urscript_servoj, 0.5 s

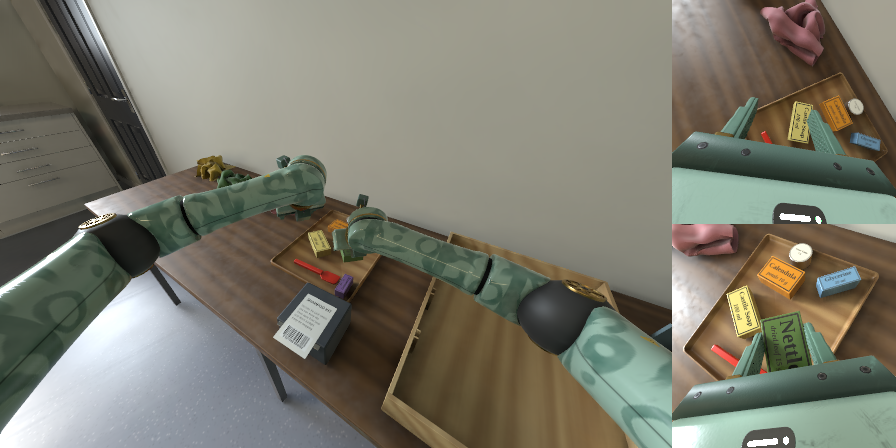R joints 85 7 -81 73 58 -75 -104, 685 46 84, 65 21 -73, 32 -95 0, 54. L joints 94 26 -77 85 76 -114 -60, 696 195 165, 58 33 -75, 48 -87 -1, 70. Torso joints 217. Base. Head 8 37. Camera 207 13 504, 79 12 -60, 15 -99 0
servoj([1.4922, 0.1151, -1.4109, 1.2825, 1.0079, -1.3018, -1.8234]) # right
rq_move(130) # right
servoj([1.6326, 0.4484, -1.3435, 1.4757, 1.3257, -1.9939, -1.0538]) # left
rq_move(93) # left
set_torso([0.217])
set_base([0.000, 0.000, 0.0000])
set_head([0.1479, 0.6393])

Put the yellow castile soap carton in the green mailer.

servoj([1.5292, 0.3983, -1.3650, 1.7758, 1.1523, -1.6011, -1.5756]) # right
rq_move(134) # right
servoj([1.6478, 0.2728, -1.3621, 1.3767, 1.3483, -2.0662, -0.9552]) # left
